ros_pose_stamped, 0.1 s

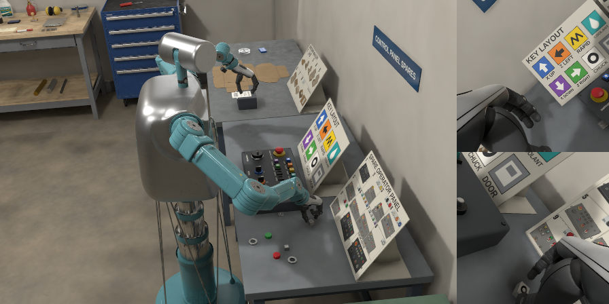R 490 -195 31, 0 0 -100, 94 35 0, 13, tips 15 27 124, 15 68 125, 7 43 74. L 309 424 318, 0 0 -100, -100 -1 0, 38, tips 15 -20 124, 24 -73 126, 6 -74 125. Base. Camera 124 -1700 1304, 3 85 -53, 100 -7 -6
right_pose: {position: {x: 0.4895, y: -0.1947, z: 0.0307}, orientation: {x: -0.571, y: -0.821, z: 0.000, w: 0.002}}
right_gripper: {position: 0.0134}
right_thumb: {thumb_x: 0.0149, thumb_y: 0.0269, thumb_z: 0.1243}
right_index: {index_x: 0.0154, index_y: 0.0676, index_z: 0.1254}
right_middle: {middle_x: 0.0067, middle_y: 0.0429, middle_z: 0.0737}
left_pose: {position: {x: 0.3087, y: 0.4242, z: 0.3179}, orientation: {x: -0.710, y: 0.705, z: -0.002, w: 0.001}}
left_gripper: {position: 0.0382}
left_thumb: {thumb_x: 0.0146, thumb_y: -0.0203, thumb_z: 0.1243}
left_index: {index_x: 0.0239, index_y: -0.0731, index_z: 0.1256}
left_middle: {middle_x: 0.0065, middle_y: -0.0738, middle_z: 0.1251}
base: {forward: 0.0000, left: 0.0000, turn_left: 0.000}

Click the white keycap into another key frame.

right_pose: {position: {x: 0.4896, y: -0.1949, z: 0.0213}, orientation: {x: -0.574, y: -0.819, z: -0.002, w: -0.001}}
right_gripper: {position: 0.0140}
right_thumb: {thumb_x: 0.0151, thumb_y: 0.0266, thumb_z: 0.1243}
right_index: {index_x: 0.0154, index_y: 0.0666, index_z: 0.1254}
right_middle: {middle_x: 0.0066, middle_y: 0.0428, middle_z: 0.0733}
left_pose: {position: {x: 0.3086, y: 0.4242, z: 0.3179}, orientation: {x: -0.710, y: 0.704, z: -0.002, w: 0.001}}
left_gripper: {position: 0.0385}
left_thumb: {thumb_x: 0.0148, thumb_y: -0.0203, thumb_z: 0.1243}
left_index: {index_x: 0.0240, index_y: -0.0731, index_z: 0.1257}
left_middle: {middle_x: 0.0061, middle_y: -0.0745, middle_z: 0.1251}
